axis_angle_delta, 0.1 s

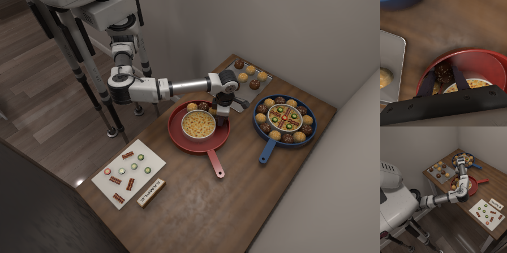R 767 42 37, 1 -1 -100, 54 -84 1, 42. Camera 1032 -456 830, -36 40 -84, 75 66 0

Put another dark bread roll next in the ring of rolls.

position: 0.0 0.0 0.0; rotation: -0.17 -0.15 -0.97 0.3; gripper: 5.1
